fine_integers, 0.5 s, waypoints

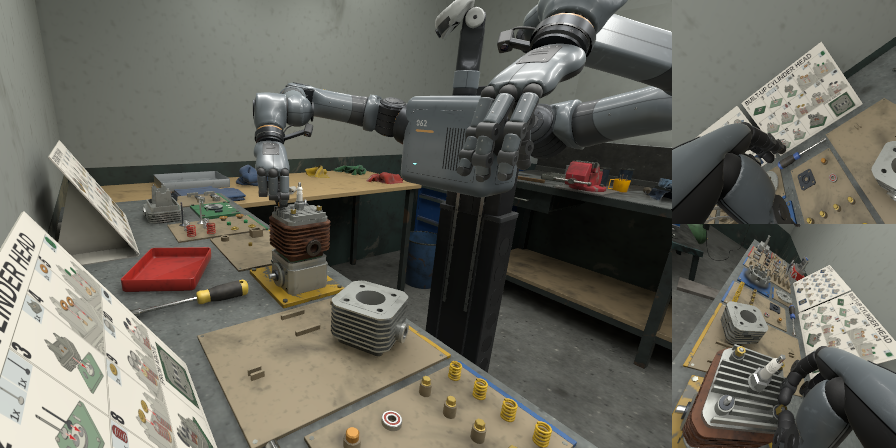R 575 -80 179, -1 -1 -100, 51 86 -1, 0, tips 16 36 107, 25 56 109, 6 45 64, -13 42 57. L 539 371 326, 0 0 -100, -100 0 0, 96, tips 17 13 122, 29 -106 123, 6 -107 125, -18 -107 121. Base. Camera 976 585 379, -62 -73 -29, -77 64 4
57479,-8026,17891,-8257,-30270,222,0,1641,3589,10684,2476,5617,10909,560,4497,6360,-1346,4195,5727,53912,37108,32634,-22218,22188,37,9600,1695,1273,12193,2907,-10604,12347,560,-10700,12457,-1799,-10697,12102,0,0,0

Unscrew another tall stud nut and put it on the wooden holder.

57467,-7675,17785,-681,-31323,85,0,1863,4278,10352,2379,4728,10451,560,4505,6337,-1330,4164,5748,53962,37109,32617,-22222,22192,53,9600,1684,1263,12196,2906,-10597,12349,560,-10690,12459,-1799,-10703,12099,3,1,-1
